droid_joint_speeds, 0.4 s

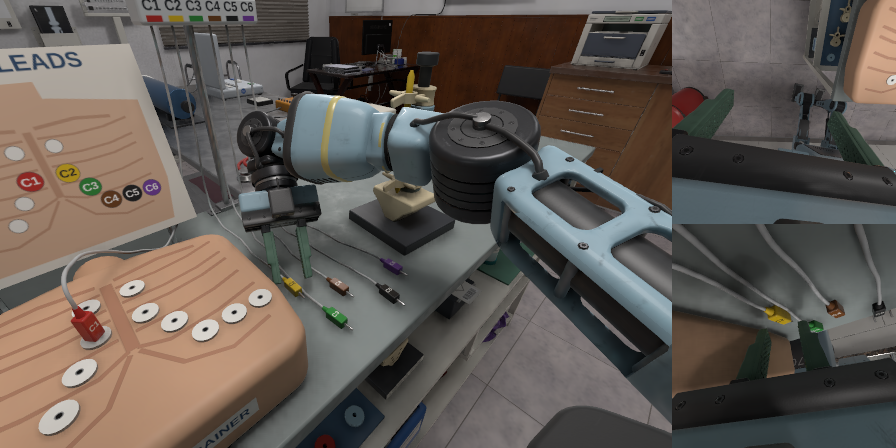R joints 138 19 -115 52 -35 114 -131, 546 -173 33, -68 19 -71, -27 -96 0, 33. L joints 25 135 41 95 138 -105 33, 410 336 287, 0 0 -100, 0 -100 0, 110. Torso joints 268. Base. Head -32 33. Camera 230 -48 338, 70 -45 -55, -54 -84 0

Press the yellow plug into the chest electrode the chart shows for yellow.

[-0.05, 0.00, 0.00, 0.00, -0.04, -0.04, -0.02, 0.70, 0.00, 0.00, 0.00, 0.00, 0.00, 0.00, 0.00, 0.00, 0.000, 0.000, 0.000, 0.000, 0.00, 0.00]
